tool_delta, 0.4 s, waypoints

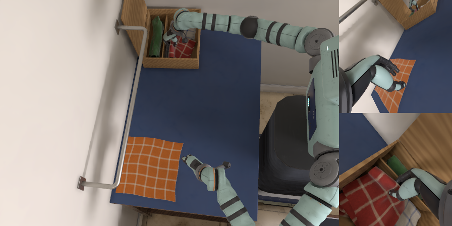R -100 1299 899, 19 98 1, -98 19 12, 0, tips 12 34 104, 18 46 105, 4 47 105. L -21 1242 288, -10 99 9, 74 14 -66, 28, tips 13 -19 105, 18 -59 105, 3 -60 105. Base. Camera 1364, -8 92 38, 100 9 0

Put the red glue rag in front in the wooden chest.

R499505509493500500499t502511496i499492497m500495498 L500500500500500500499t500500500i500499500m500500500 B500500500
